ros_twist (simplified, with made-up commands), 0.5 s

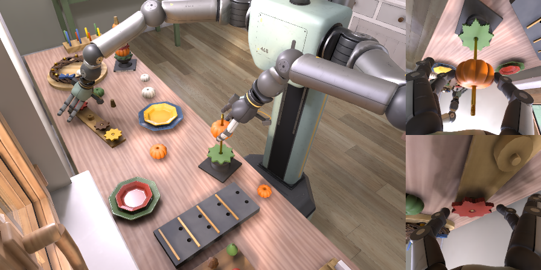R 696 -605 42, 26 -48 -84, 87 49 -1, 91, tips 0 -56 145, 23 100 132, 0 53 147, -23 100 132. L 446 55 191, 28 -46 -84, 85 53 -1, 68, tips 0 46 145, 23 -78 145, 0 -40 147, -23 -78 145. Base. Camera 977 561 839, -48 -55 -68, -75 66 -1

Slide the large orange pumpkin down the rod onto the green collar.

right_twist: {linear: {x: 0.000, y: 0.000, z: 0.000}, angular: {x: 0.00, y: 0.00, z: 0.00}}
right_gripper: {position: 0.093}
right_thumb: {thumb_x: 0.000, thumb_y: 0.000, thumb_z: 0.000}
right_index: {index_x: 0.000, index_y: -0.004, index_z: 0.004}
right_middle: {middle_x: 0.000, middle_y: 0.000, middle_z: 0.000}
right_ring: {ring_x: 0.000, ring_y: -0.004, ring_z: 0.004}
left_twist: {linear: {x: 0.000, y: 0.001, z: -0.142}, angular: {x: 0.00, y: 0.00, z: 0.00}}
left_gripper: {position: 0.054}
left_thumb: {thumb_x: 0.000, thumb_y: 0.000, thumb_z: 0.000}
left_index: {index_x: 0.000, index_y: 0.000, index_z: 0.000}
left_middle: {middle_x: 0.000, middle_y: 0.000, middle_z: 0.000}
left_ring: {ring_x: 0.000, ring_y: 0.000, ring_z: 0.000}
cmd_vel: {linear: {x: 0.000, y: 0.000}, angular: {z: 0.000}}
